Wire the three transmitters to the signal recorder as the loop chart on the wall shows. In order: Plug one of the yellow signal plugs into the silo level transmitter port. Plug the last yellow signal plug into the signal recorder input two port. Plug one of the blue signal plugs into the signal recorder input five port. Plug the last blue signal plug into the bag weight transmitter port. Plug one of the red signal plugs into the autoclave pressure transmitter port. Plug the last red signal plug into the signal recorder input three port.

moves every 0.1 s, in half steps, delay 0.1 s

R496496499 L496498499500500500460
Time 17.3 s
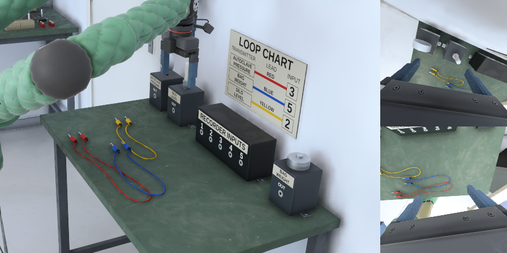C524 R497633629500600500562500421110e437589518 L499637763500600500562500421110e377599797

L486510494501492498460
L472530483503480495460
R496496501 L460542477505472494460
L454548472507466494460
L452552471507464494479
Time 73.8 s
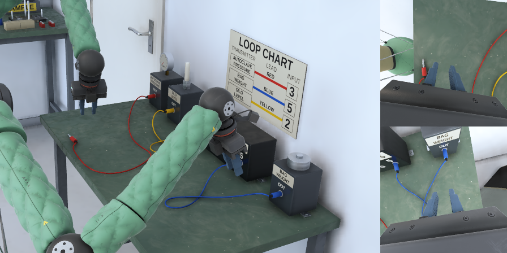C524 R539681589531594518549500413028e441697511 L421695704488594533594499535027e375580784

L453522441498462501500
L463530453500468500500
L479534471500480500500
L488530487500490500500
L494518495
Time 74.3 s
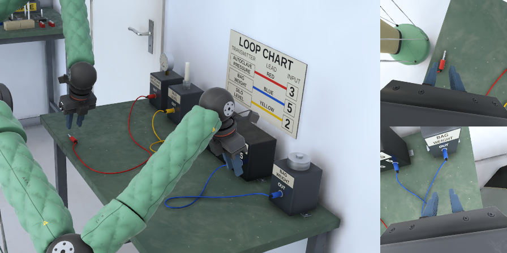C524 R539681589531594518549500413028e441697511 L412703692479594529580500559027e384581774

L496506499
hold
hold
hold
L499518502498504499500
L499538502498506499500
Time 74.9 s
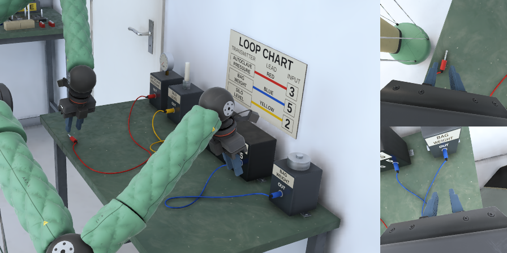C524 R539681589531594518549500413028e441697511 L411705692479594528580500560027e385582774

L499544502
L500536500e524524489
L498524501e516518491
L496512501e511514495
Le508510500
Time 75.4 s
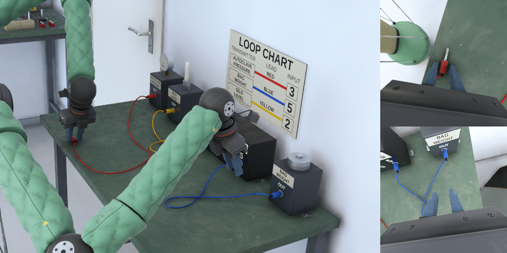C524 R539681589531594518549500413028e441697511 L412715692480594528582500558027e389588773

hold
hold
hold
L498498501500500500472
hold
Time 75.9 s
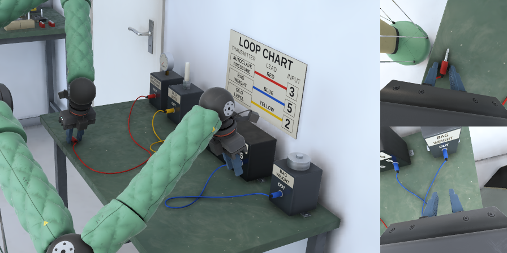C524 R539681589531594518549500413028e441697511 L412716692480594528582500558027e390588773

hold
hold
L501484498500502500500
L507462496500504500500
L519446492500512500500
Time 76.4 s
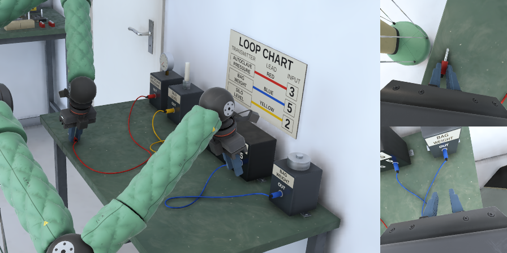C524 R539681589531594518549500413028e441697511 L412713692480594528582500557013e389588773

L536438487500526500500e495482491
L555446481500534500500e506490479
L568466475500536500500e522504470
L575484473500536500500
L577492473499534498500
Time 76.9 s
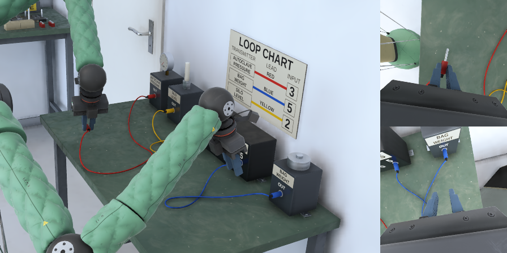C524 R539681589531594518549500413028e441697511 L427701687488594532594501533013e389584770

L579496472499536498500
L579498470499536498500
L579496470499536498500e536526460
L577496471499536498500
L579496470499536498500
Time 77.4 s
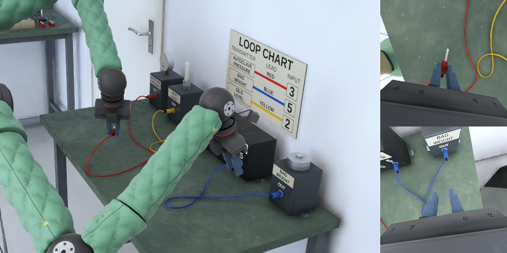C524 R539681589531594518549500413028e441697511 L451701678501594534600501496013e398590759

L579498472499536498500
L579496472499536498500
L579496470500536500500
L578496468502536499500
L578496468501536498500e529532458
